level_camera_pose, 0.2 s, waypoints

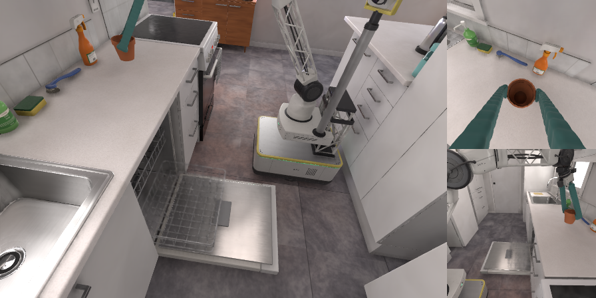R -455 423 1133, -50 86 -11, -22 -1 98, 107. Camera 1472, 5 71 71, 100 -7 0
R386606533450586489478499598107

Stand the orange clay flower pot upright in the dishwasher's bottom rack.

R396606523452587486472500596093
